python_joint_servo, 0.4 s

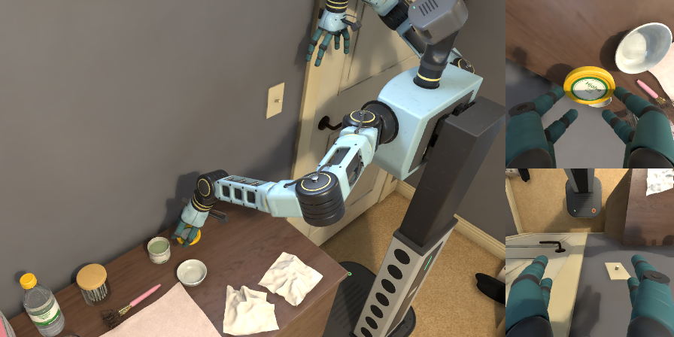R joints 118 -2 -68 75 115 -115 -2, 342 70 478, 0 0 -100, 0 100 0, 112, tips 19 -66 131, 19 66 131, -19 66 131, -19 -66 131. L joints 82 116 -105 106 -111 47 132, 321 636 106, 32 28 -90, -67 74 -1, 66, tips 19 40 131, 19 -42 131, -19 -25 130, -19 26 130. Torso joints 791. Camera -371 1034 1051, 54 -52 -67, -66 -75 5
right.servo_j([2.068, -0.026, -1.187, 1.313, 2.004, -2.012, -0.035])
right.gripper.move(0.112)
right.move_thumb(0.019, -0.066, 0.131)
right.move_index(0.019, 0.066, 0.131)
right.move_middle(-0.019, 0.066, 0.131)
right.move_ring(-0.019, -0.066, 0.131)
left.servo_j([1.439, 2.018, -1.840, 1.845, -1.935, 0.821, 2.308])
left.gripper.move(0.066)
left.move_thumb(0.019, 0.040, 0.131)
left.move_index(0.019, -0.042, 0.131)
left.move_middle(-0.019, -0.025, 0.130)
left.move_ring(-0.019, 0.026, 0.130)
torso.move(0.791)

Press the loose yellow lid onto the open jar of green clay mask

right.servo_j([2.068, -0.025, -1.185, 1.316, 2.006, -2.013, -0.033])
left.servo_j([1.457, 1.773, -1.842, 1.422, -1.729, 0.784, 2.100])
left.gripper.move(0.051)
left.move_thumb(0.019, 0.030, 0.131)
left.move_index(0.019, -0.026, 0.130)
